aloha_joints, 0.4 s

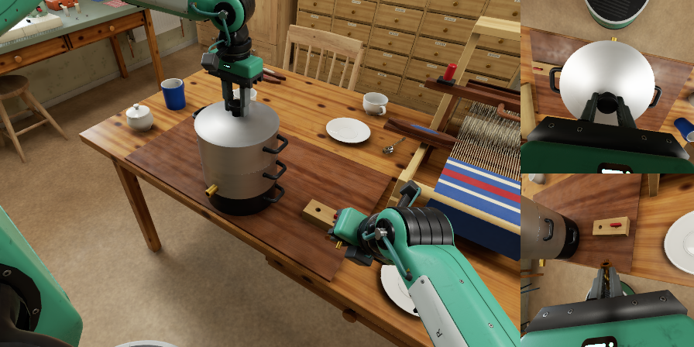R joints 50 65 -63 117 -99 53 28, 537 -239 151, 28 51 -81, 35 -84 -41, 9. L joints 104 27 -105 94 -78 81 -109, 601 92 277, 0 1 -100, -11 99 1, 33. Torso joints 643. Base. Camera 161 -357 661, 55 48 -68, 65 -76 0
[1.823, 0.472, -1.830, 1.646, -1.355, 1.421, -1.905, 0.30, 0.870, 1.139, -1.104, 2.040, -1.734, 0.932, 0.488, 0.08, 0.643, 0.000, 0.000, 0.000]

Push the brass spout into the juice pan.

[1.809, 0.470, -1.838, 1.642, -1.363, 1.410, -1.907, 0.00, 0.608, 1.384, -1.056, 2.130, -1.351, 0.474, -0.021, 0.00, 0.643, 0.000, 0.000, 0.000]
